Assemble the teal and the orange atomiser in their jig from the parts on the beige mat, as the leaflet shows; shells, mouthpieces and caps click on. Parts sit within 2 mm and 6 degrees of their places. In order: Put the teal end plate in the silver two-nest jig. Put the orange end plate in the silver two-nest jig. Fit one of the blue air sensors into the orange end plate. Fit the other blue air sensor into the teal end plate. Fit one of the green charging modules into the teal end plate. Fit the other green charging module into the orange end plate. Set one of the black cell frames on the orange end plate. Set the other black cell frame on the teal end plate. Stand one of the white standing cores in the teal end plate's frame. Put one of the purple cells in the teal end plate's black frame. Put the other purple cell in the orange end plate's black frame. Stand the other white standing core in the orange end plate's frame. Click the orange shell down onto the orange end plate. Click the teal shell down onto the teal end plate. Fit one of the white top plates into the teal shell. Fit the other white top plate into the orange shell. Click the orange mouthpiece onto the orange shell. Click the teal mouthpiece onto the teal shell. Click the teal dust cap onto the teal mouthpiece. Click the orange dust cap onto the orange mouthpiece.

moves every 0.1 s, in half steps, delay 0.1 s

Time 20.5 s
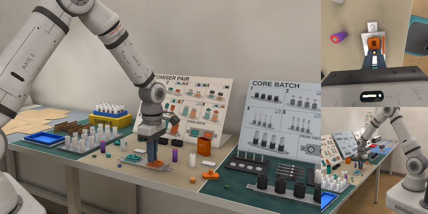C513 R498599478500600501453501412015e449473436

hold
hold
R498486499500504500500
R498462499500512500500
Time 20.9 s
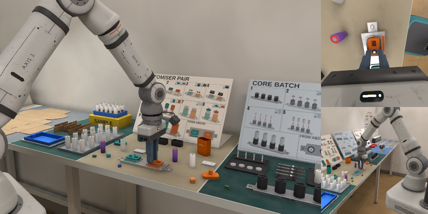C513 R498599478500600501453501412020e448473436

R488444499500528500500
R474442498500550500500
R465454496500566500505
R462470496500572500500
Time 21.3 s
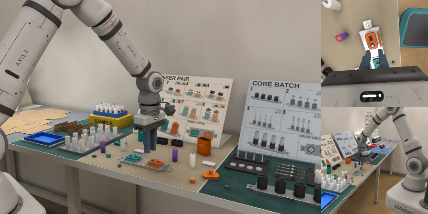C513 R496589477500600501435501424020e443469431

R458484495499572502500
R452492496499572502500
R444496494499572502500
R433500492500572500500
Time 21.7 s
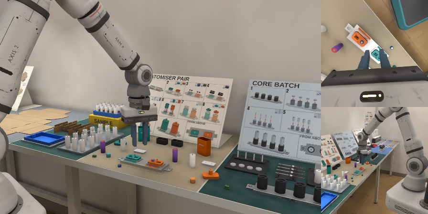C513 R485584477501600500403501475025e434464427

R435502493500572500500
R446504494500572500500
R464506498499564502500
R480506497499552502500
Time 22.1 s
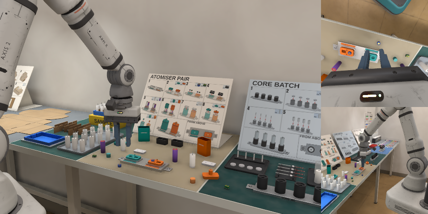C513 R472585476501600500404501528025e428461425

R491504498502534501500
R496502499502516501500
R498500499500504500500
hold
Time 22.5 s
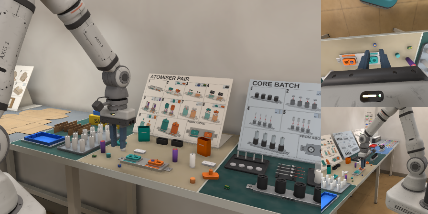C513 R470586475500600501412500548025e427461425

hold
R500534500
R500568503
R500580503
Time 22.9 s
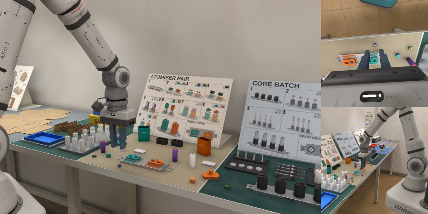C513 R470588475501600501412500548025e429462427

R502568501
R500540500
R500516500
hold
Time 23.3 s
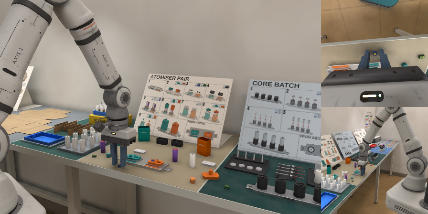C513 R470603476500600500412500548025e436468436

hold
R500498500500500500485
hold
hold
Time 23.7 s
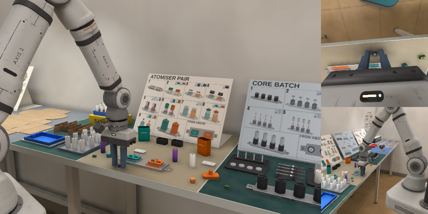C513 R470603476501600500412500548018e436468435

hold
hold
R500500500500500500497
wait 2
R500474500500508500500
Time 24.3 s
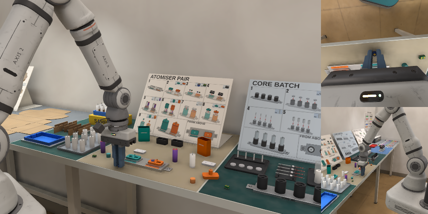C513 R470603476501600500412500548010e436468435

R500446500500520500500
R504422508500540500500
R509416517500558500500
R513438523500568500500
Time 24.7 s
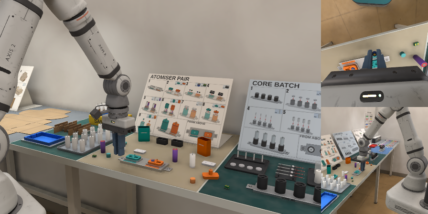C513 R471588478501600500429500570010e429462428

R513468520500572500500
R513488523500572500500
R513496523500572500500
R514500524500572500500
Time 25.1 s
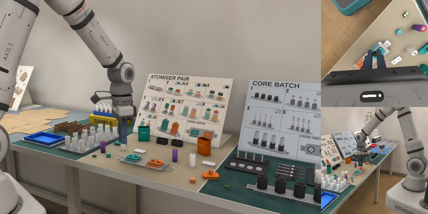C513 R474583482501600500469500595010e429462428

R514508524500572500500
R514520524500572500500
R514532524502570501500
R511546519503558500500
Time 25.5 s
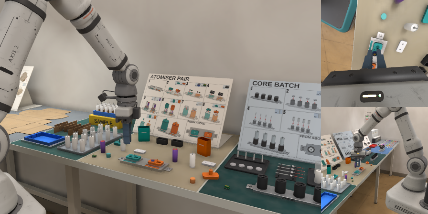C513 R477586487501600500522500598010e432465433

R507552510501544498500
R502534504500524500500
hold
hold
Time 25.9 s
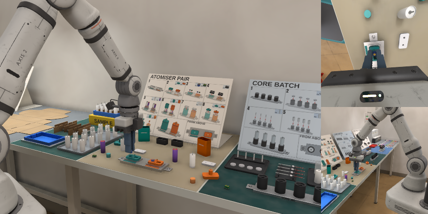C513 R479595489500600500547500588010e437469438

hold
R500510500
R500520500
R500520500
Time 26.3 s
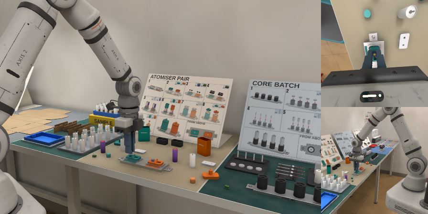C513 R479596489501600501547499588010e437470439

R498514499
R498508499
hold
hold
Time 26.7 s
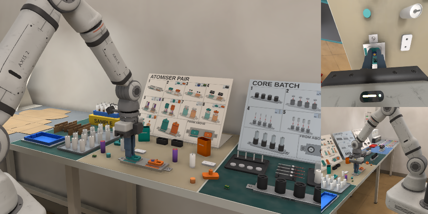C513 R478599489501600501547499588010e439471440

R500500500498500499510
hold
R500500500500500500500
hold
R500494500
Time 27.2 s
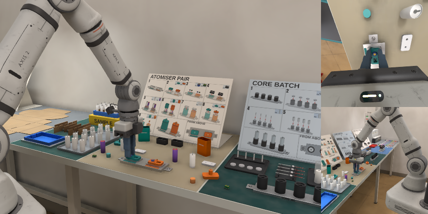C513 R478599489501600500547500588020e438471441

R497470500
R488444503500498500500
R453434509500494500500
R415440518500492500503
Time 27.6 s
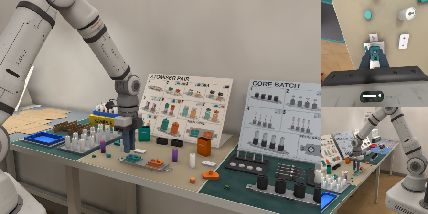C513 R477592489501600500547499588020e435468438

R390464524500490500500
R385488525500492500500
R400504522499492502500
R422510516500492503500
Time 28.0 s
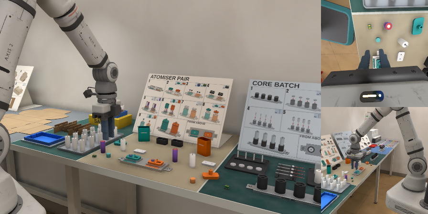C513 R453584495502600500540499591023e421463434

R458510508
R486504505
hold
R500500500500500500500
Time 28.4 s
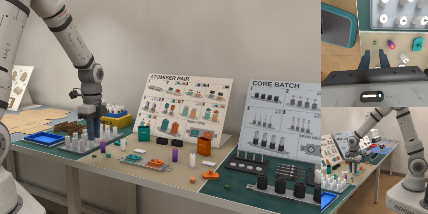C513 R446586497501600500538499593023e419463435

hold
hold
R500522500
R500544500500502500500
R500556503
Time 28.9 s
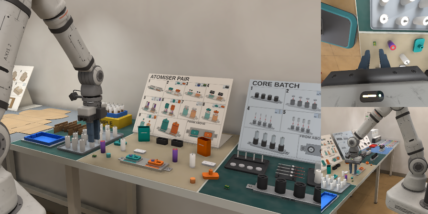C513 R446590497501600500538499592023e420464438

R499556502500502500500
R500550500
R500542500
R500524500
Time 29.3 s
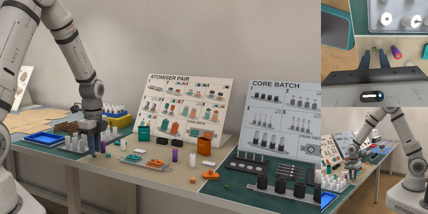C513 R446600497500600500539500592023e423468444

R500510500
hold
hold
R500498500500500500485
hold
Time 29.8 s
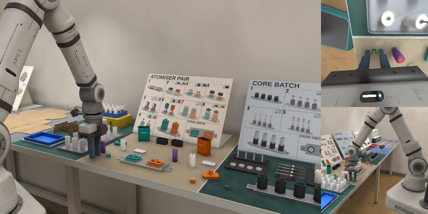C513 R446603497500600500539499592023e424469446

hold
hold
hold
hold
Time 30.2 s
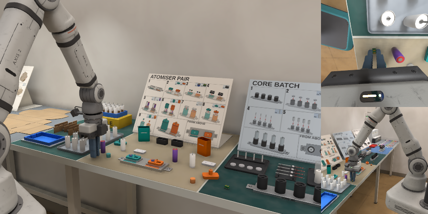C513 R446603497500600500539500592009e424469446

R500472500500500500497
R501444498
R514424495
R532420492500502500500
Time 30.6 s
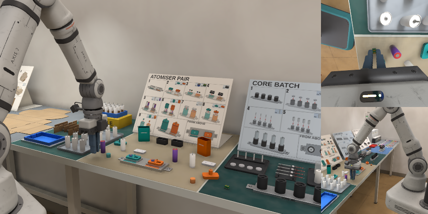C513 R446597497501600500539499592009e422467442

R565438482500504500500
R594464474500506500500
R609486470500506500500
R609500470500506500500
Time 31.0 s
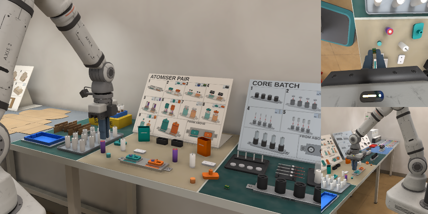C513 R462583492500600501542499591009e426463432

R606518471498506499500
R596536473498506499500
R563552483
R530556490
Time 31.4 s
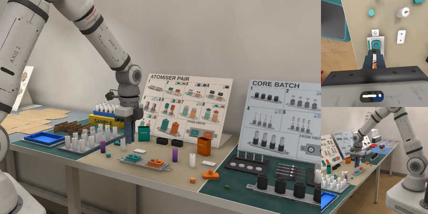C513 R483588486500600500546500589009e438468435

R510536497
hold
R498500499500502500500
hold
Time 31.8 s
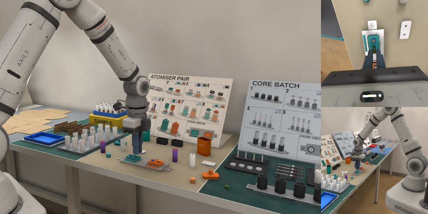C513 R485594485500600500546500589009e440470437

R499502502
R499510502
R500518500
R500520500500502500500
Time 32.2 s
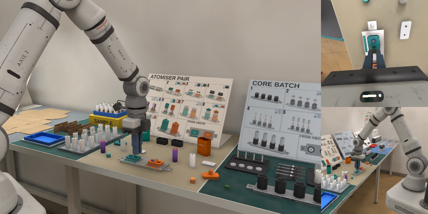C513 R485596485500600500547500588009e441471438

R500514500
R498506499
R498502499
hold
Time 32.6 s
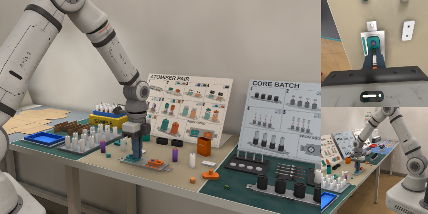C513 R485599485500600500548500588009e442472439

hold
R500500500500500500509
hold
hold
hold
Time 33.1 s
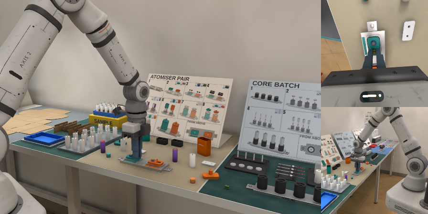C513 R485599485500600500548500588013e442472439

R501484498
R504458498
R524440486
R554438466
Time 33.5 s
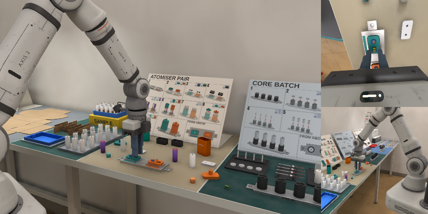C513 R485595485500600500548500588018e440470437

R580452448500500500505
R593472438
R600488436
R600498436
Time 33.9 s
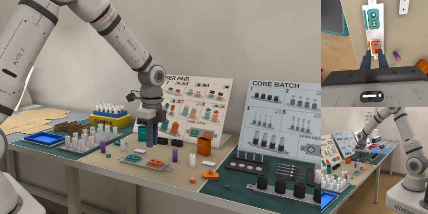C513 R503584473500600501548499588023e446469428

R600502436
R601500434
R601500434
R600500436
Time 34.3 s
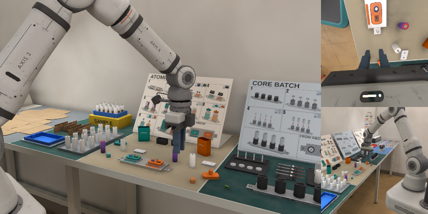C513 R525584458500600500548500588023e458474423

R600500436
R600502436
R591504441
R572508452
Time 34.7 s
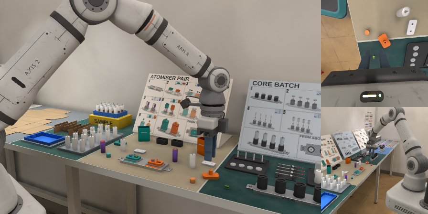C513 R544584445500600500548500588023e467480419

R546508470
R520504487
hold
hold
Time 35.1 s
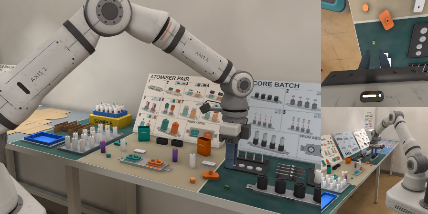C513 R555586438500600500548500588023e474486416

hold
hold
R496534499500514500500
R494568498500526500500
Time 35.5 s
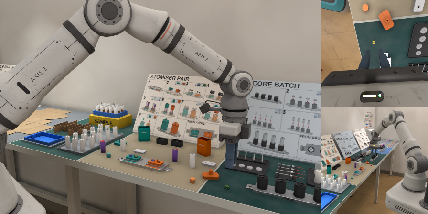C513 R555586438501600500549500587023e474486417

R496580499500524500500
R497568500500516500500
R496542499500508500500
hold
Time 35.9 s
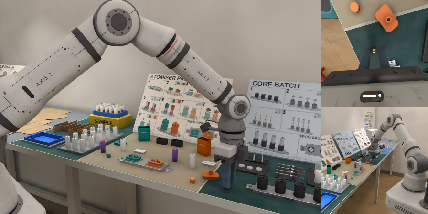C513 R553602438500600500562500579023e478491418

R500500500
R500500500500500500485
hold
hold
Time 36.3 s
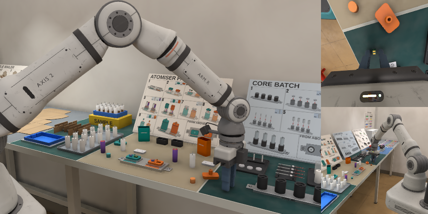C513 R553603438500600500562500578017e479492418

hold
hold
hold
R500470500
R496440502
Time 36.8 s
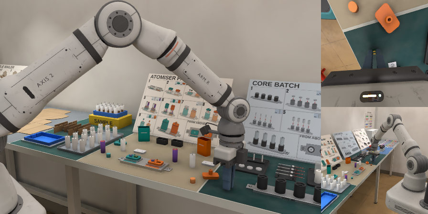C513 R554601438500600500562500578009e478491418

R475420516501496498500
R450420535500492500500
R426440554500492500500
R410466564500492500500
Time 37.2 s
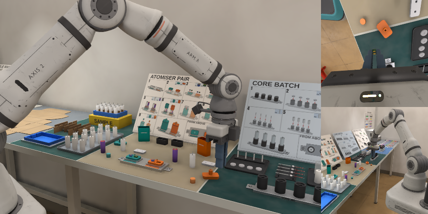C513 R546586443501600500559500581009e471483418

R404486570499490502500
R402496571499490502500
R401500570502492501500
R402502568502492501500
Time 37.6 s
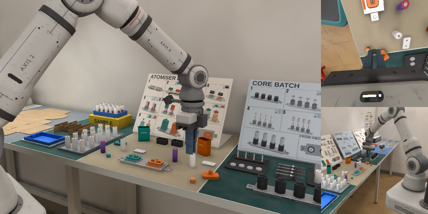C513 R526583459501600500553500585009e458474423

R406516566499490502500
R415534561499490502500
R441550540502494501500
R470554520
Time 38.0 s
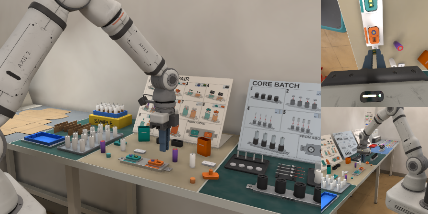C513 R506590473501600500547500588009e449471431

R491538505
hold
hold
R500498500
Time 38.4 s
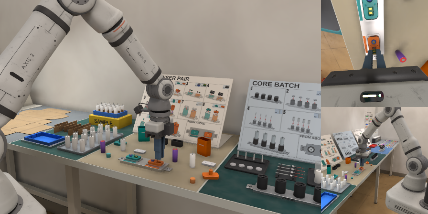C513 R504595474500600500547500588009e450473433

hold
hold
R500508500
R500518500
R500520500
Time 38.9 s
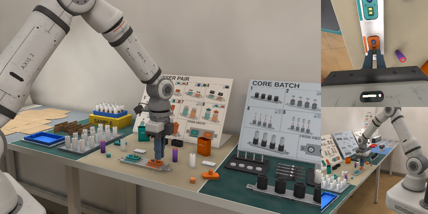C513 R504595474500600500547500588009e450473433

R500514500
hold
R500502500
hold
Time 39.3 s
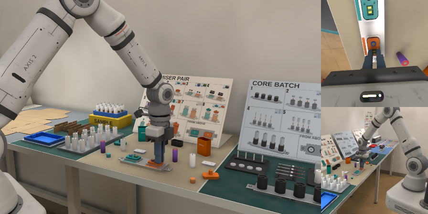C513 R504598474500600500547500588009e452475434

hold
R500500500500500500509
hold
hold
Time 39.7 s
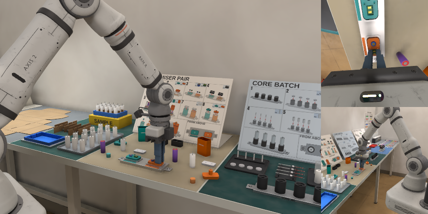C513 R504599474500600500547500588009e452475434

hold
R499496502
R500472503
R503448510
